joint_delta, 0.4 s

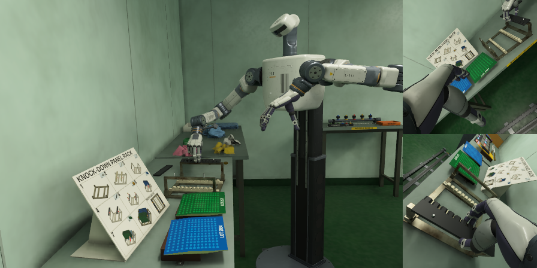R joints 5 55 -24 107 64 -49 -20, 464 -275 946, 2 2 -100, 72 69 3, 37, tips 15 13 124, 24 64 126, 7 65 125, -10 43 56, -22 42 51. L joints 54 77 -51 116 95 -61 -17, 476 294 1174, 0 -1 -100, -64 77 0, 96, tips 15 12 123, 21 -106 124, 4 -106 125, -13 -107 122, -28 -104 102. Torso joints 872. Base. Camera 1317 1003 1336, -56 -81 -16, -82 57 -5

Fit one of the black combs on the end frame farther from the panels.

R500496497491504504492502t500498500i500502500m500502500r500500500l501499501 B500500500
